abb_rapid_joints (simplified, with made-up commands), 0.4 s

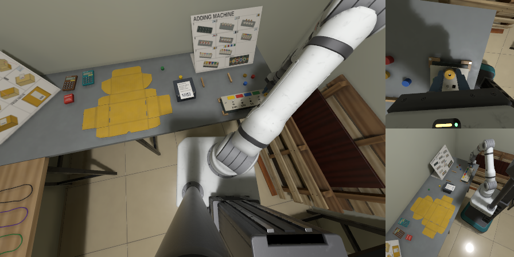R joints 38 35 113 0 32 30, 443 -300 53, 0 0 -100, -93 -38 0, 31. Torso joints 491. Base. Camera -20 149 696, 36 -1 -93, -1 -100 0
MoveAbsJ [38.1,34.5,113.3,0.2,32.4,29.6], v10, fine, tool0;
g_MoveTo 30.8;
Set_torso [490.5];
Set_base [0.0,0.0,0.0];

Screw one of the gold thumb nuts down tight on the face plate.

MoveAbsJ [38.0,34.4,113.3,-0.1,32.4,-20.9], v10, fine, tool0;
